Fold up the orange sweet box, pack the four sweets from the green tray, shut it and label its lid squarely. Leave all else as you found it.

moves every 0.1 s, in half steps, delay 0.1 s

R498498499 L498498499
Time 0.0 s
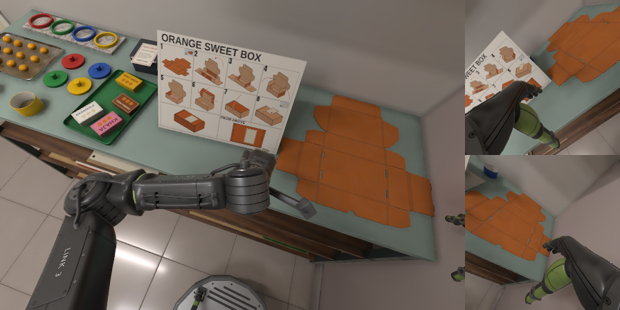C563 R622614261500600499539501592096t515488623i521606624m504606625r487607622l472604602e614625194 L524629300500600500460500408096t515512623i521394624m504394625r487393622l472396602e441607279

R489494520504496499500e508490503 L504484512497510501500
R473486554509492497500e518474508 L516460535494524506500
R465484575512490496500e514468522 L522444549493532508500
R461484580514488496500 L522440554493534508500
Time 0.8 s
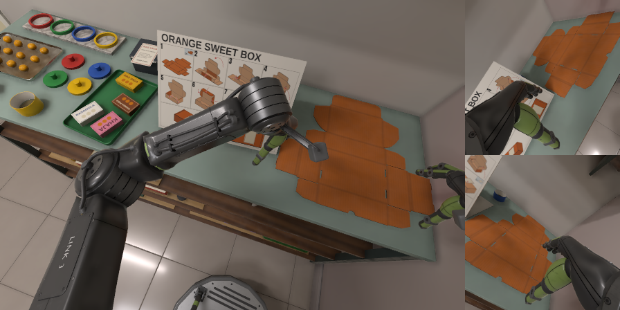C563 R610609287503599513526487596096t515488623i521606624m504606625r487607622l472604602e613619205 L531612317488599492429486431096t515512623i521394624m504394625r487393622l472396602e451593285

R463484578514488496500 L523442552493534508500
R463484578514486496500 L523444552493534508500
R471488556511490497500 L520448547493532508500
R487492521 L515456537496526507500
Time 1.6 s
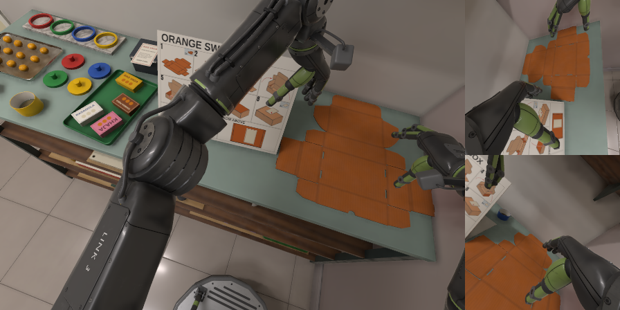C563 R602606306504597524516476596096t515488623i521606624m504606625r487607622l472604602e606615216 L539592335474596490410472466096t515512623i521394624m504394625r487393622l472396602e480567284

hold
hold
hold
hold
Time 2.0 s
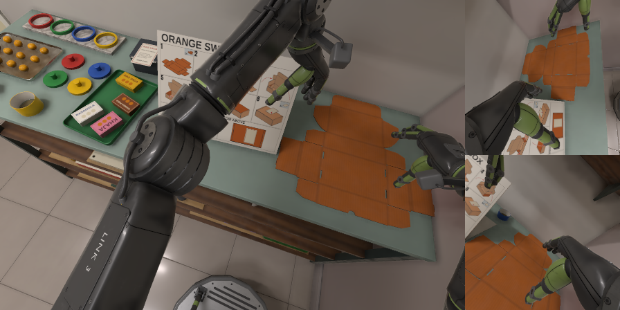C563 R602606307504597524516476596096t515488623i521606624m504606625r487607622l472604602e606615216 L539592335474596490410472466096t515512623i521394624m504394625r487393622l472396602e481566283

R497496495 L496496494
R497494495
L496498494
hold
hold
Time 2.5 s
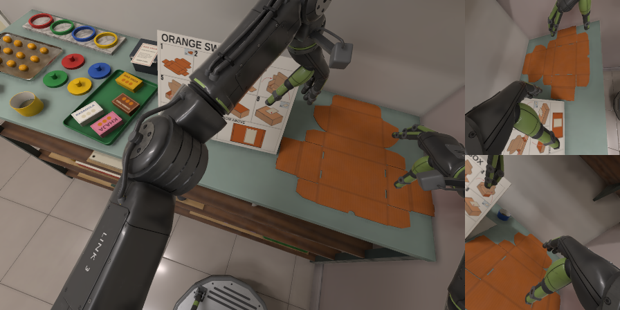C563 R601606306504597524516476596096t515488623i521606624m504606625r487607622l472604602e606615216 L539592335474596490410472466096t515512623i521394624m504394625r487393622l472396602e480566284

hold
Rt518509502i501507497m500503500r500501500
Rt548539497i502520490m500516497r499508497l499502499
Rt559569479i504529482m500529491r498521491l496506496
Rt537588459i505531476m500537482r497526486l492512490
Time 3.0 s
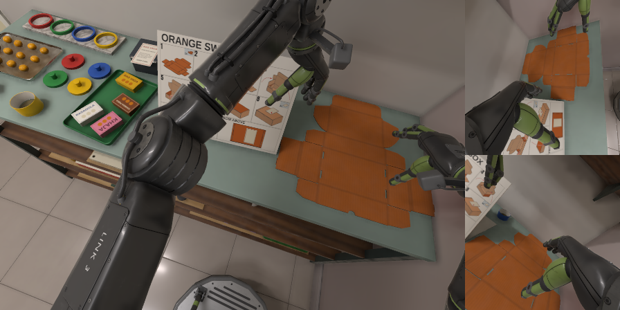C563 R602606306504597524516476596096t536499625i522612622m504612625r487609621l472605602e606615216 L539592335474596490410472466096t515512623i521394624m504394625r487393622l472396602e480566284

Rt498579456m500529481r496526482l491514488
Rt481549471i502509490m501514489r497516486l492513487
Rt481522488m501507493r498509491
Rt489507497i500502497r499505495
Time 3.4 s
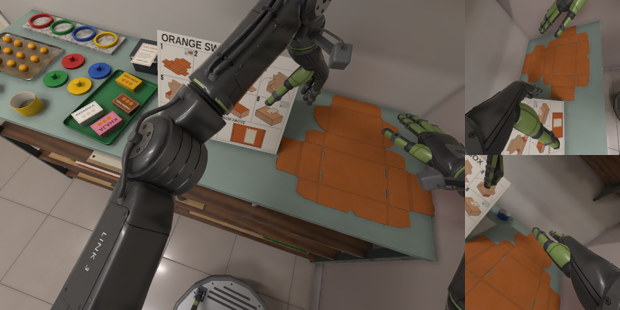C563 R601606306504597524516476596035t568596578i527641600m504650605r483640602l462619591e606615216 L538592335474596490410472466096t515512623i521394624m504394625r487393622l472396602e480566284

Rt493504499l499502497
Rt496502499 Lr500502500
Li501500500m501500500r500520501l501508504
Li502500500m502500500r501551487l503537506
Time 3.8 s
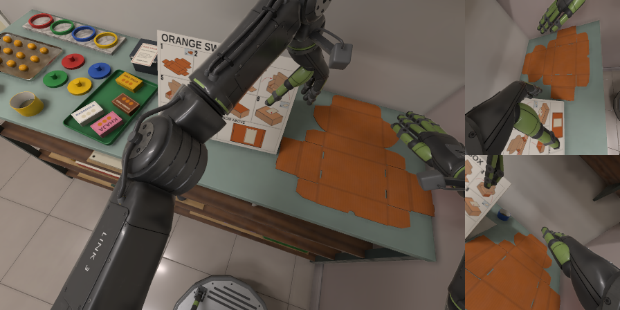C563 R601606306504597524516476596028t556603575i526640601m505653602r482645597l461620588e606615216 L539592335474596490410472466096t515512623i521394624m504394625r487394622l472396602e480566284

Li502500500r502562457l507561486
Lr502542447l506553460
Lr502515463l505527456
Ll501504474
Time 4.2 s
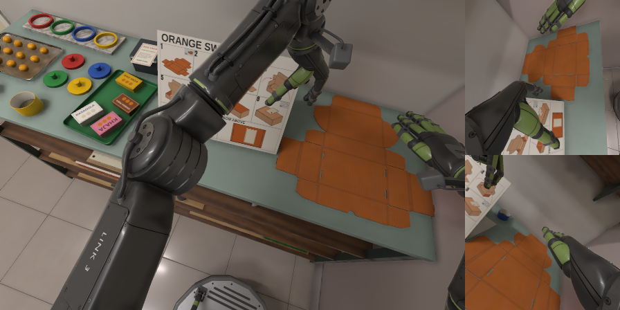C563 R601606306504597524516476596028t555604575i526640601m505653602r482645597l461620589e606615216 L539592335474596490410472466096t515512623i523394624m506394625r489459583l478457589e480566284

Ll500500491
Lt500494501i499491496m498490498r500503494l501503495
Lt499484502i500490495m498483495r500501491l500500493
Lt498471502i501492496m499483494r500500491l500500493
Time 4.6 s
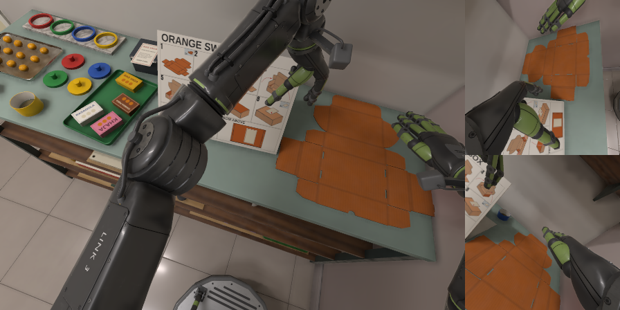C563 R601606306504597524516476596028t555604575i526640601m505653602r482645597l461620589e606615216 L539592335474596490410472466096t515511623i523393624m506392625r490461569l479462562e480566284

Lt499462501i502491495m500483493r500500494l500499495
Lt502460495i502489493m500484491
Lt505460488i501489493m500486492
Lt507463482i501489492m500489493
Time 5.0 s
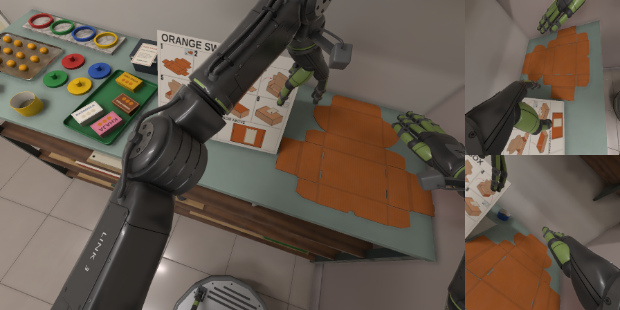C563 R601606306504597524516476596028t555604575i526640601m505653602r482645597l461620589e606615216 L538592335474596490410472466082t514471625i525379617m504368616r491462559l479462555e480566284

Lt507470481i501488490m500493496
Lt505478485i501489491m500495497
Li501489490m500495498
Li501492492m500496498
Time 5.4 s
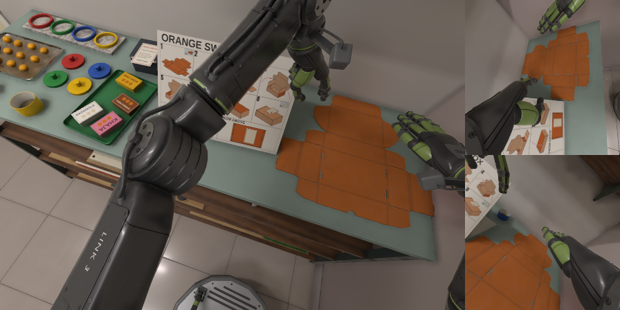C563 R601606306504597524516476596028t555604575i526640601m505653602r482645597l461620589e606615216 L539592335474596490410472466055t522430604i526365605m504357609r491462559l479462555e480566284

Lm500495497
Li500498497m500494495
Lm500495495
R499506497e499508502 L499506497m500497497e505504497
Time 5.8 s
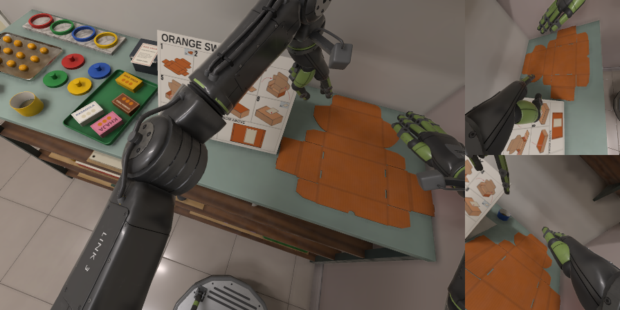C563 R601606306504597524516476596028t555604575i526640601m505653602r482645597l461620589e606615216 L539592335474596490410472466056t523424601i527357597m504349605r491462559l479462555e480566284

R499518497e499520502 L499518497e505516497
R499532497e499534502 L497530497e505530497
R498542499e497542501 L497542497e504542499
R498550499e497548497 L497552497e502550501
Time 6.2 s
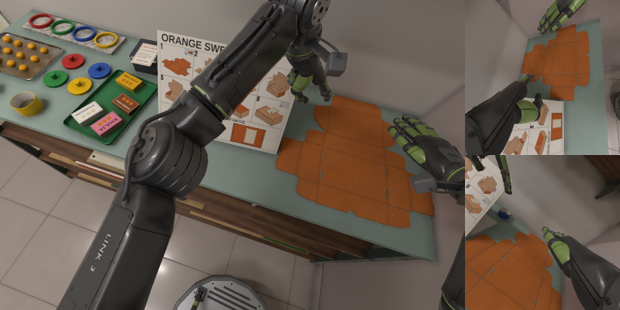C563 R601610306504597524516476596028t555604575i526640601m505653602r482645597l461620589e606619216 L539597335474596490410472466058t523424600i527356597m504346602r491462559l479462555e480570284

R499546497e499544497 L497546497e502546501
R499540497e500540500 L499540496e504540499
R499536497e499538502 L499536496e505536497
R499536497e499538502 L499536497e505538497
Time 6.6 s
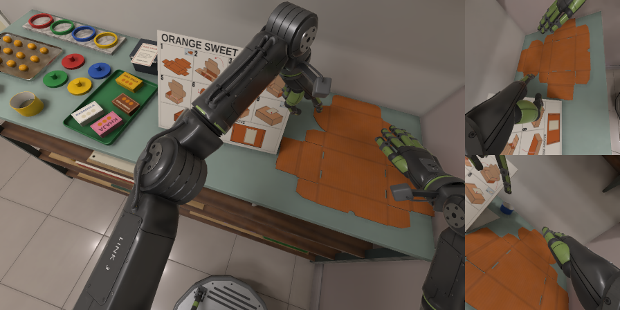C563 R601622306504597524516476596028t555604575i526640601m505653602r482645597l461620589e606631215 L539608335474596490410472466058t523424600i527356597m504346602r491462559l479462555e480583284

R498534499e499536502 L497534497e505536497
R498532499e499536502 L497534495e505534497
R499536497e499538502 L499536497e505536497
R499536497e499538502 L499536497e505538497
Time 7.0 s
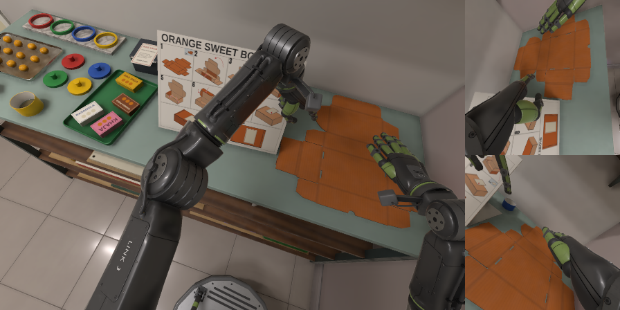C563 R601629306504597524516476596028t555604575i526640601m505653602r482645597l461620589e606638215 L539616335474596490410472466058t523424600i527356597m504346602r491462559l479462555e480589284

R498536499e499538502 L499536497e504538499
R498534499e499538502 L497536497e504536499
R499526497e500534506 L497528497e508530496
R499512497 L499512497e508518494
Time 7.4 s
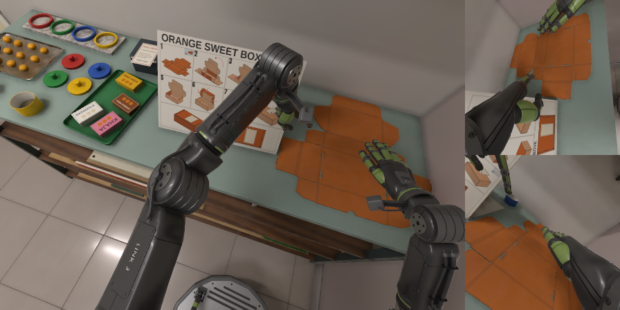C563 R601638306504597524516476596028t555604575i526640601m505653602r482645597l461620589e606646216 L539624335474596490410472466058t523424600i527356597m504346602r491462559l479462555e480598284

Le508504496
hold
hold
hold
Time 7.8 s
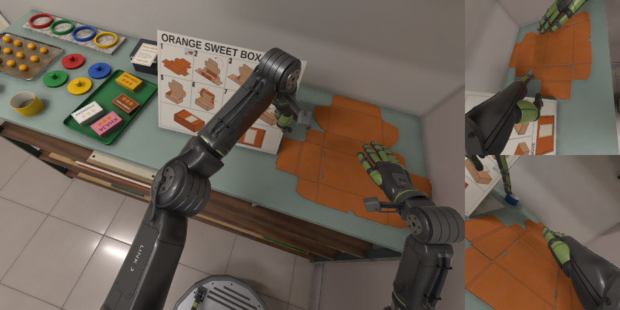C563 R601639306504597524516476596028t555604575i526640601m505653602r482645597l461620589e606649216 L539626335474596490410472466058t523424600i527356597m504346602r491462559l479462555e481600283

hold
B497503494
B491509479
B485517463
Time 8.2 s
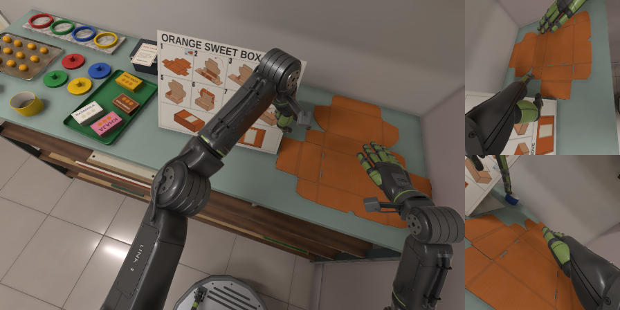C563 R602640306504597524517476596028t555604575i526640601m505653602r482645597l461620589e605649215 L539626335474596490410472467058t523424600i527356597m504346602r491462559l479462555e481600283

B483520456
B485517462
B490510478
hold
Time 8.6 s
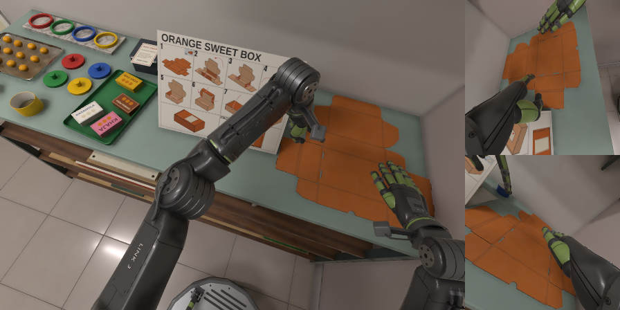C563 R606639290507597523527476593028t555604575i526640601m505653602r482645597l461620589e600649200 L547625326474596493407473477058t523424600i527356597m504346602r491462559l479462555e483600283

hold
hold
hold
hold
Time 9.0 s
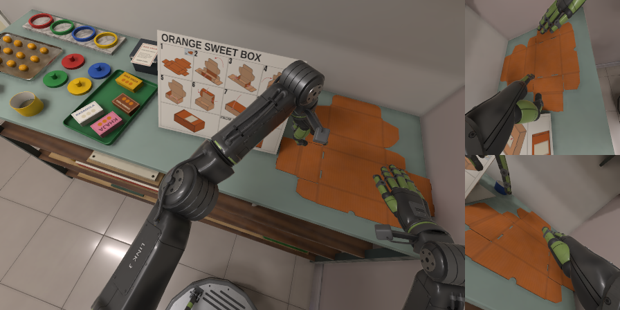C563 R607640289507597523529476593028t555604575i526640601m505653602r482645597l461620589e599649199 L549626326473596493406472478058t523424600i527356597m504346602r491462559l479462555e484600282

L493496496
hold
hold
hold
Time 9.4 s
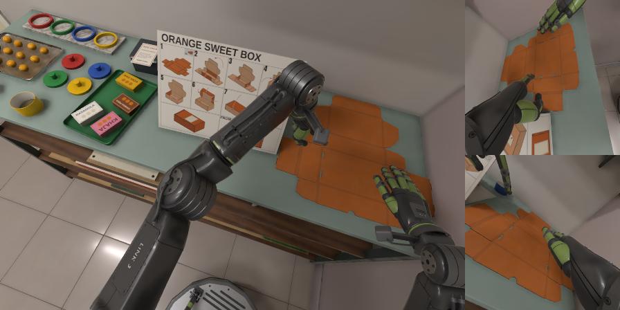C563 R606639289507597523529476593028t555604575i526640601m505653602r482645597l461620589e599649199 L548626326473596493406472478058t523424600i527356597m504346602r491462559l479462555e484600282

R497502501 L498504499
R492526510507500498500 L497532503
R488552523512500496500 L496566507500502500500
R485566531514502496500 L496582507
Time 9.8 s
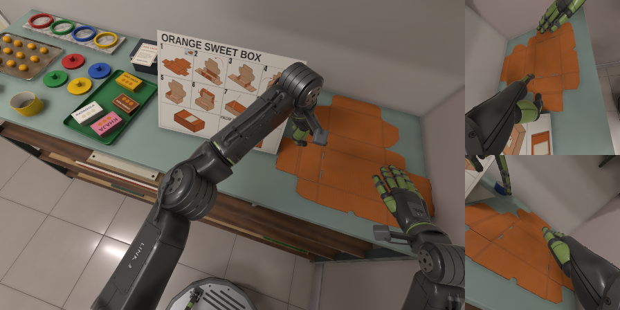C563 R606642290508597525528474592028t555604575i526640601m505653602r482645597l461620589e598651198 L548629326473596494406473478058t523424600i527356597m504346602r491462559l479462555e483602283

R487568532514502496500 L496582505
R490568524512500496500 L497582501
R494568519508500496500 L499574497
R497570514 L499546496
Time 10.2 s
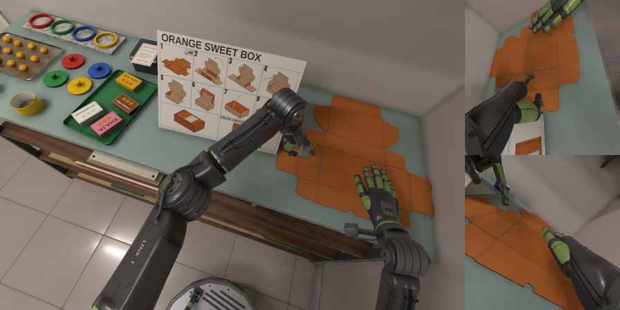C563 R604657297511593534528464589028t555604575i526640601m505653602r482645597l461620589e593660194 L548648328473596493406472479058t523424600i527356597m504346602r491462559l479462555e480614284

R501568509503500499500 L499516497
R501548504 L498504499
R500526500 L499508497
R499512497 L499512497
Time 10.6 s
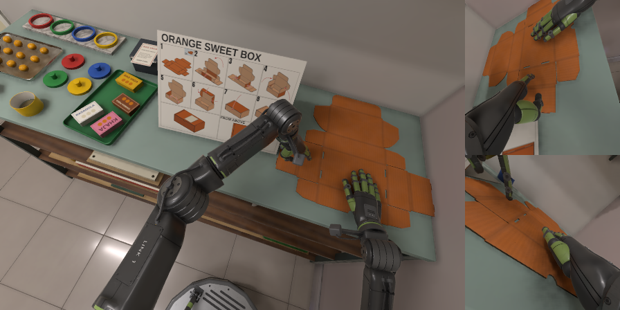C563 R604671300512593536528463588028t555604575i526640601m505653602r482645597l461620589e589665191 L548654328473596494406472479058t523424600i527356597m504346602r491462559l479462555e479618284

R499514497 L499512497
R498514499 L498512499
R498512499 L498510499
R501508498i501502497 L497508497m500501501
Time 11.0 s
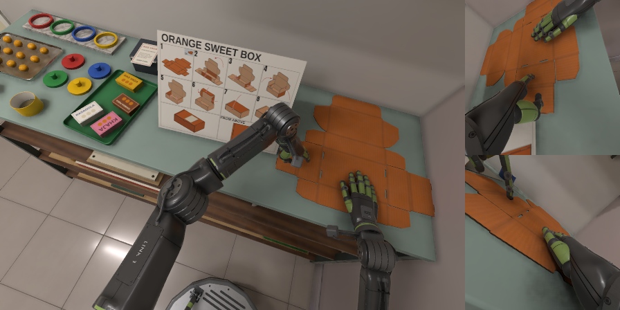C563 R604674300512593536528462588028t555604575i526641600m505653602r482645597l461620589e588667190 L548657327473596494406473479058t523424600i527356597m504346601r491462559l479462555e479620284

Ri501502497
R500504500i501502497 Lm500502501
Ri501502497 Lm500502502
Ri501501497l499503496 Lm500503503
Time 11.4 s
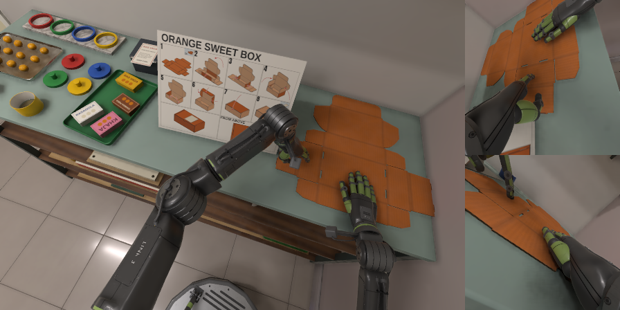C563 R604675300512592537528461588029t555604575i526643598m505654602r482645597l461620589e588667190 L548658327474597494406474479058t523424600i527356597m504346601r491462559l479462555e478620284

R501508498i501501496m499500500 L499504497m500504505
R501512498l499503495 L499508497m500505506
R501512498i501499499m499499501l499503495 Lm500505507
Ri501500498
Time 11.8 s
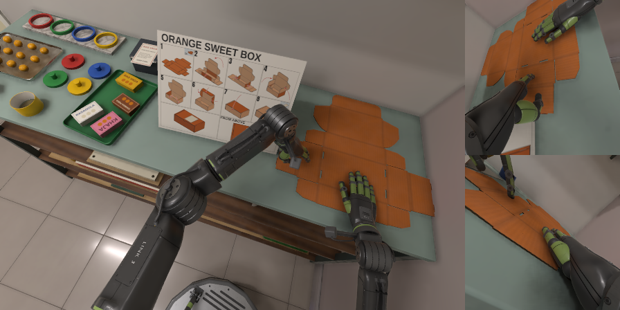C563 R604676300512592537527461588031t555604575i527644595m505655600r482646597l460622587e588667189 L548658327475597494406474479058t523424600i527356597m504346601r491462559l479462555e478621284

Ri501499499m499497503l500502496 Lm500506507
Ri500499500r500498502l500502496 Lm500503503
Rt500501500i500499502m499496504l500501496 Lm500498497
R498510499i499500502m499497504l499502495 Lm500495493
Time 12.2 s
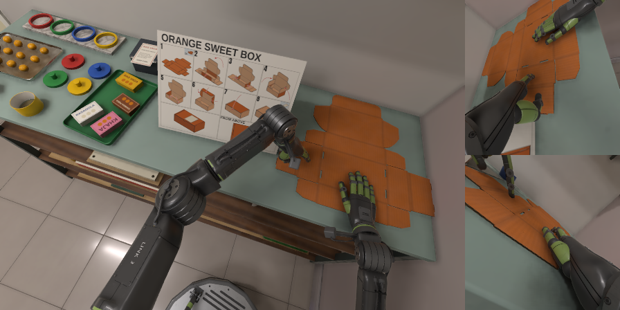C563 R604676300513592538527460588030t555604575i528644593m504655599r482646596l460623586e588668189 L548658327476597495405475479058t523424600i527356597m504347603r491462559l479462555e478621284

R499514497i499500503l499501498 Lm500496493
Rt501500500i499499503r501497503l500499502 L499504497m500498497
Ri500498504m500495506l500499502 Lm500504504
R501510498i500498503m500494507r501496504l500498502 Lm500509511
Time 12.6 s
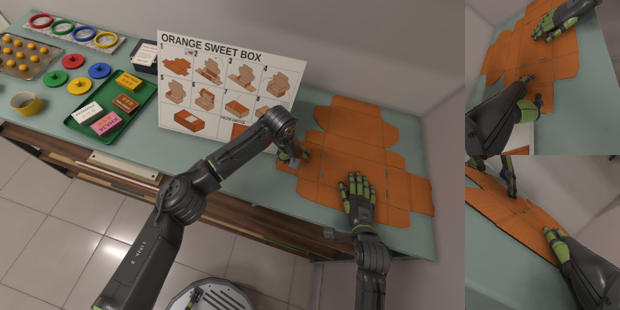C563 R604677300513591538527460587031t555605574i527645594m504656599r482647595l460624583e588668189 L548659327475597494406474479060t523424600i527356597m504342595r491462559l479462555e478621284

Rt501499501i500497504r501497504 Lm499509511
Rm500494507r501497504l500500501 Lm500506509
Rt500499501i499497504m500494507r501496504 L496506499
Rm500493507r501496505 L496510499m501508509
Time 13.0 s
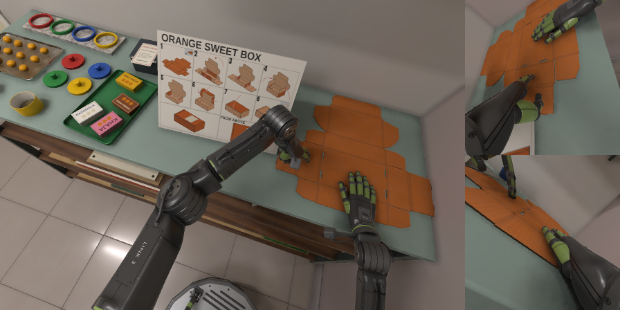C563 R604677300513591539527459587031t556604574i527645595m504655600r482646596l460623584e588668189 L548658327475597494406474479059t523424600i527356597m504344599r491462559l479462555e479621284

Lm501509510
Ri499498502m500493507r501496505 Lm502506507
Rt499500500l500500499 L494510498m502508508
Rm500493508 Lm502507508
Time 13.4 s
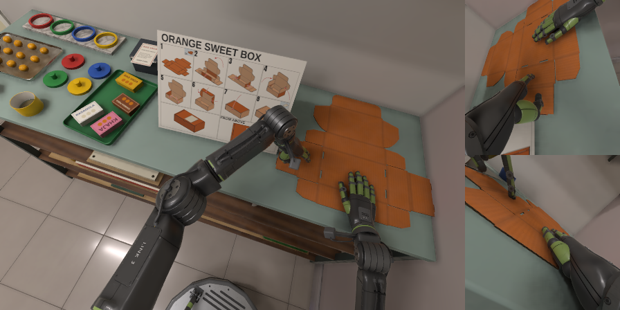C563 R604676300513591539527459587031t556603575i527644596m504654601r482645597l460623585e588668189 L548658328476597495405475479059t523424600i527356597m504345600r491462559l479462555e478621284

R499514497t499501500i499497504l501500500
R499516497t501500500 Lm500510510
R498518493l500500501 L496506494
R493518477i499497503 L491506478m499510511
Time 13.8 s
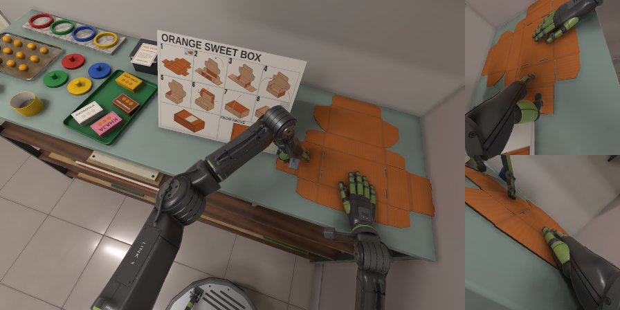C563 R604676300513591539527459587030t555604575i527644596m504654601r482645597l460623585e588668189 L548659328476597495405476479059t523424600i527356597m505344599r491462559l479462555e478621284

R486518460i499496504 L482508460m500512513e468514508
R482518448i499497503m500492508l500501499 L477508450498502506500m501511512e461516510
R482518448491502503500i500496504r500495505l500501498 L477508450m503513513e469522504
R484518448t499500500m500492509 L478510451m504511511
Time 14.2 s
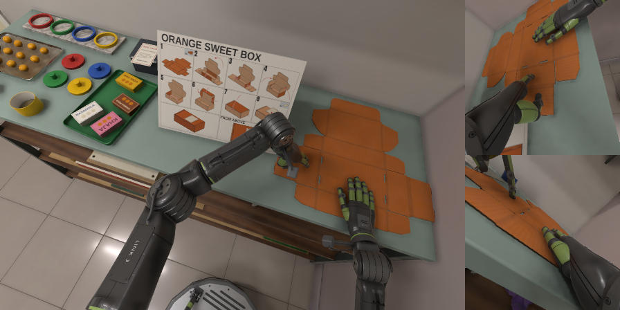C563 R601676293513591539527458587031t556604574i527644596m505654601r483645597l460623585e587671183 L546658321477597495405476479058t523424600i527356597m503346602r491462559l479462555e471624286

R486518447i500495505m499492509 L480510451m505509508
R484518448t499501500l500501499 L480510451m505507507
R484520448t501500500m499492508 L480510453497502509500m504506505
R482520448490502505500r499496504l499502498 L480510451m502505505
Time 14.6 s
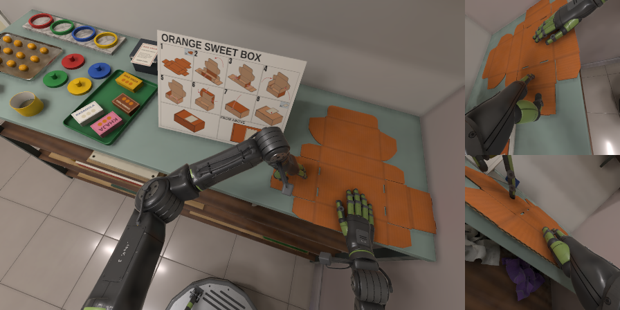C563 R598676283513591539527458587030t555604574i527644596m505654601r483645597l460622586e587675175 L542658311477597496405477479057t523424600i527356597m506348603r491462559l479462555e464629286

R479520449i500495505l499502497 L478508451m501505505
R478520451491502503500i500495506m500491509r500495505 L476508452m499505506
R477520450 L475508454m499506507
R477518450i500494506r500495506l500501498 L475508454m499507509
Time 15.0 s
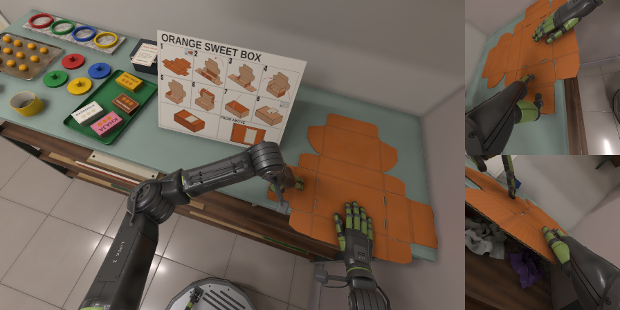C563 R594676273514591540528458586030t556604574i526644596m504654601r482645597l460624585e586677166 L538658301476597496405476480058t523424600i527356597m505346600r491462559l479462555e458632286

R477520450i501494506r500494506 L475508454m500508510
R477520450 L476506452m502511512
R476520452i501494507m500491510r500495505l500501498 L475506456m504506507
R485520470490502505500r500494506 L482508471m507502502
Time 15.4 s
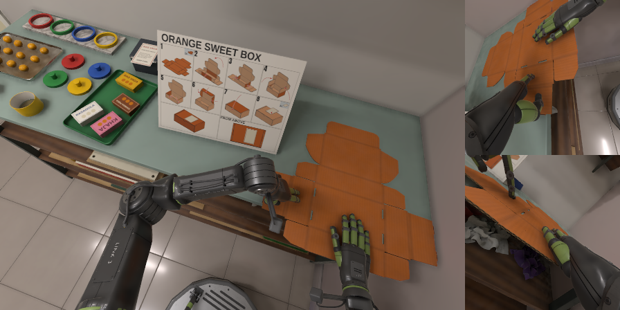C563 R589676264514591540528458586030t556604574i526644596m504654601r482645597l460623586e584679157 L534658292476597496405476480059t523424600i527356597m502345601r491462559l479462555e453634285

R494520485r500495506l500501498 Lm508500500
Rm500491509l500500499 Lm509500499
R499520496m500492508l500501498
L499498496m505499498
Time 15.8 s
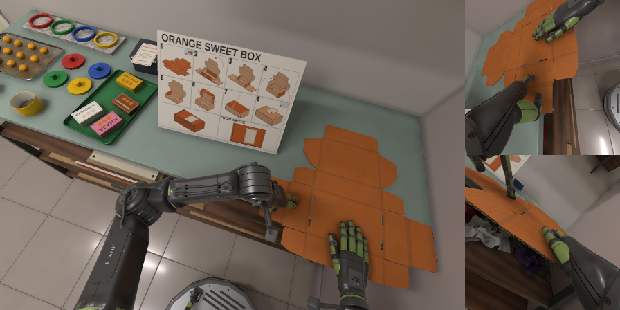C563 R587676260514591540529458586030t556604574i526644597m504654602r482645597l461622587e583680154 L531659289475597495405475479060t523424600i527356597m506342597r491462559l479462555e451635285

R501522498497498503500m501491509l499501497 L494468498498504506500m503496493
R502522501504498499500l499501497 L491436503499502504500m498495493
R502520501507498498500l499501497 L494432523506496496500m494497496
R501516503507498498500l499501496 L500454544512492489500m495501502e489474507
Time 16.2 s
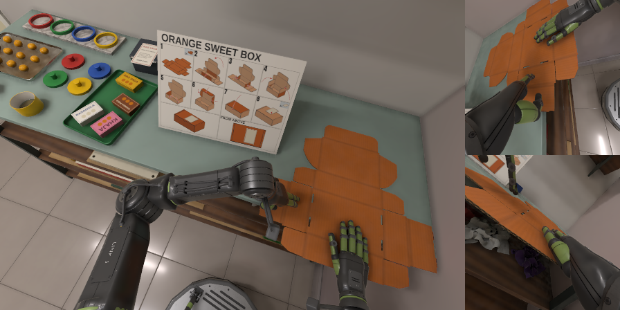C563 R587677261515588544528453584028t556604574i527643598m504652603r482644599l460622587e582680152 L530652289474596495406474480061t523424600i527356597m509341595r491462559l479462555e452632286

R503516503507498498500i501496504r500497503 L504482563516488484500m498504506e476490503
R503516503509498497500t499500501m501495505l500501498e494502481 L511506569519486481500m499504506
R503516505512500496500r501499501l501500501e488504479 L512518571520486477500
R502518507514500496500i501498502m501496503l501498503e478506482 L515518570520486477500
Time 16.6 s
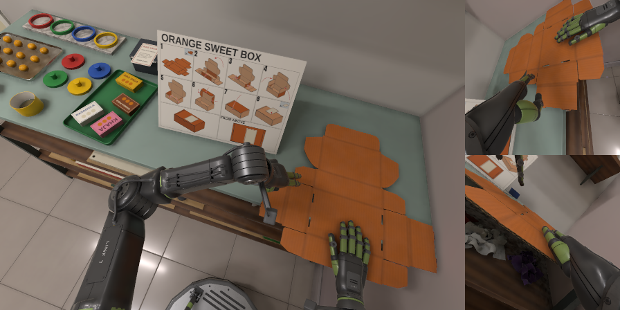C563 R588677262517583553525445579026t556604574i527641600m504650606r482642601l460623584e580681148 L532647302485599504406487470059t523424600i527356597m505343598r491462559l479462555e449629287

R504518508515500494500t500500501i501499501m500497503r501500500l500500501 L512516571522486478500
R504518508515500494500m500498502r500501499 L513516570522486478500
R503516509515500494500t499500500i501500500r500501499l500501499 L513518561519486481500
R505516510515500494500t498501500i500500499m501499501r500502498 L512518552516488484500
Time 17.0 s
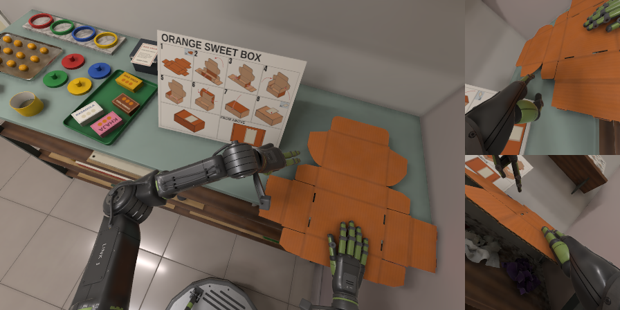C563 R589679264521575563523433571027t556604575i527641599m504650605r483642600l460623585e574683145 L535651318501598519409508460059t523424600i527356597m504344600r491462559l479462555e445634285

Rt499500500i500500499 L511520535510492489500
R501508503500500500500i500500499m500499500r500501498 L512526521507496492500
Rt500499500m500499501r500501499 L518544510
R502506501498500499500i500501500 L520558503
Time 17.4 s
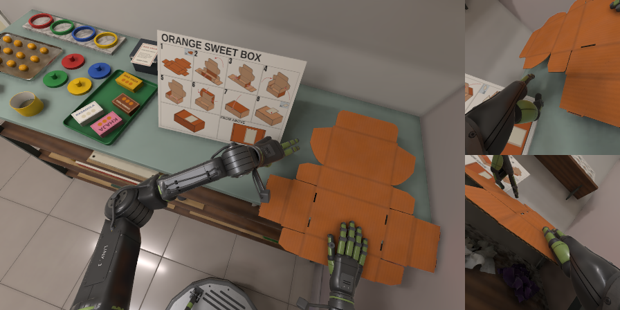C563 R589680266522569569521427566027t554604574i527642597m504652604r483644598l460623585e570684144 L538656327508596527413520455059t523424600i527356597m504344600r491462559l479462555e444638284

Rt501499501m500498503 L515540499
R500504500t504499501m500498502 L505512497
Rt504498501i499499502m500499502
Rt502499501m500499501
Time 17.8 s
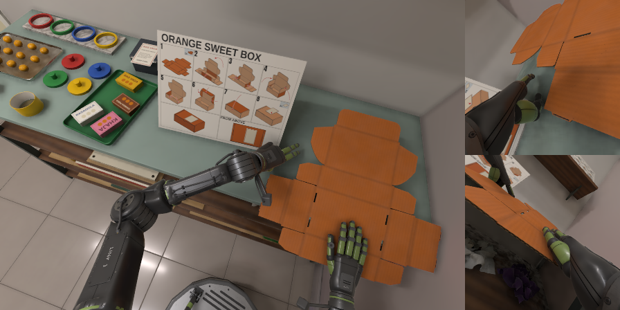C563 R589680266522568569520427565029t555604574i527644597m504653603r482645597l460623585e570684144 L541665328508596528413521455059t523424600i527356597m504344600r491462559l479462555e446642282

Rt500500501
Ri500496504m500499500
Ri500499501m500499501 L499498502
Rt501499501i500497503 L501498503
